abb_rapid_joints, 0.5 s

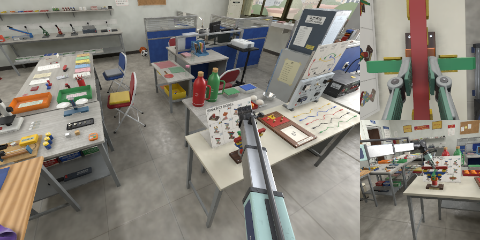R joints -13 90 162 156 -23 -74 -123, 889 105 216, 35 -31 -88, -66 -75 0, 19. Torso joints 704. Base. Camera 33 206 926, 71 32 -63, 42 -91 0
MoveAbsJ [-13.0,90.2,161.9,156.3,-23.3,-74.2,-122.6], vmax, fine, tool0;
g_MoveTo 19.1;
Set_torso [704.3];
Set_base [0.0,0.0,0.0];

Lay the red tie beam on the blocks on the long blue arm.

MoveAbsJ [-13.0,88.8,161.9,156.3,-23.4,-72.9,-122.0], vmax, fine, tool0;
g_MoveTo 0.1;
Set_base [-0.1,0.1,0.0];
